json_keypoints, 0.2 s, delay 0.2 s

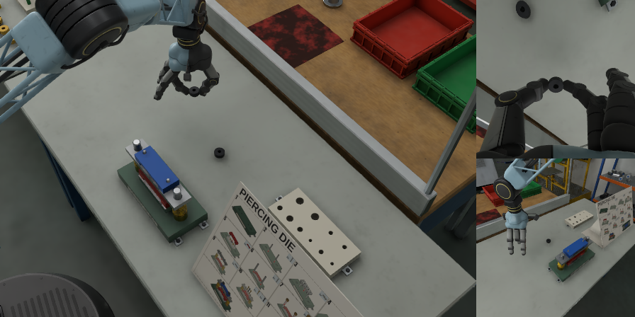R 752 216 975, 2 0 -100, -86 50 -1, 23, tips 0 -24 176, 30 100 174, 0 23 178, -30 101 174. Base. Camera 389 -820 2118, 26 54 -80, 90 -43 0
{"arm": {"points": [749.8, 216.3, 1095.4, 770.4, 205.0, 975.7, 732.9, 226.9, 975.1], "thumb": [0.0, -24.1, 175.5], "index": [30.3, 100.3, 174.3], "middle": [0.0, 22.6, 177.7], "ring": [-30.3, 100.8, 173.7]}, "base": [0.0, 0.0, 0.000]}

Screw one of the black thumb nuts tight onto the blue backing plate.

{"arm": {"points": [675.0, 155.4, 1134.2, 689.2, 149.7, 1014.3, 662.1, 159.6, 1014.1], "thumb": [0.0, -12.6, 171.7], "index": [30.3, 98.1, 174.4], "middle": [0.0, 5.9, 172.1], "ring": [-30.3, 95.5, 175.8]}}
